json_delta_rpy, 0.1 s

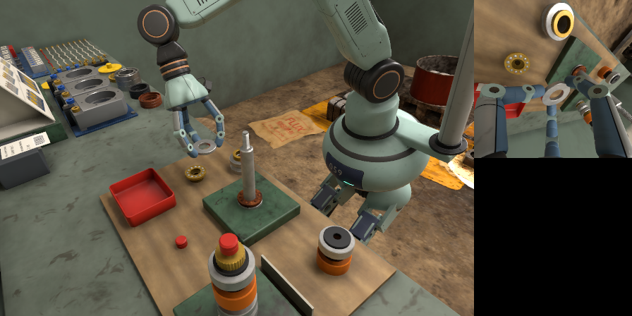R 491 -42 990, 1 46 -89, 1 89 46, 42, tips 0 -22 133, 29 13 150, -30 14 149. Base. Camera 734 474 1365, -43 -68 -60, -81 58 -7

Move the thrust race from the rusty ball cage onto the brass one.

{"arm": {"position": {"x": 2.8, "y": -14.4, "z": -15.6}, "grip": 0.20}}
